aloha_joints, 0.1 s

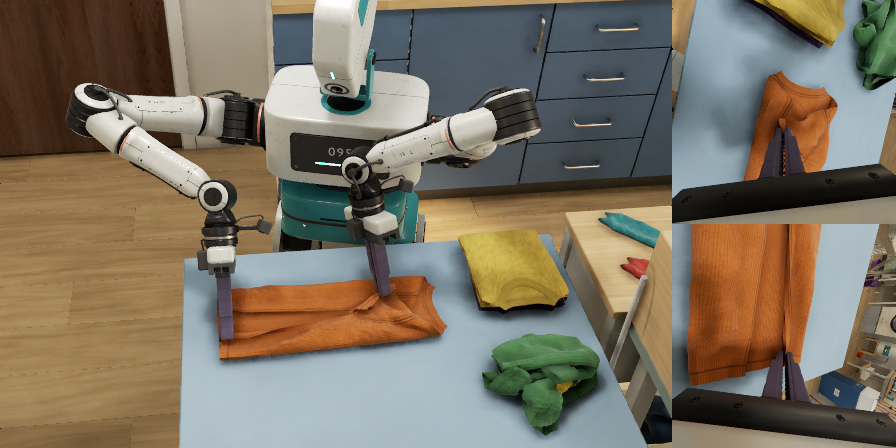R joints 126 51 -126 133 -117 56 -14, 479 -165 843, 59 16 -79, 76 20 61, 5. L joints 136 16 -113 133 106 -76 52, 325 116 853, 31 25 -92, 73 56 40, 3. Torso joints 205. Base. Camera 1490 167 2037, -75 -10 -66, -14 99 2
[2.379, 0.283, -1.973, 2.326, 1.845, -1.319, 0.916, 0.03, 2.199, 0.896, -2.195, 2.323, -2.038, 0.969, -0.240, 0.04, 0.205, 0.000, 0.000, 0.000]

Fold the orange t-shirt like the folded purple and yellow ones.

[2.374, 0.257, -1.953, 2.323, 1.871, -1.318, 0.951, 0.00, 2.200, 0.897, -2.195, 2.327, -2.038, 0.971, -0.238, 0.05, 0.205, 0.000, 0.000, 0.000]
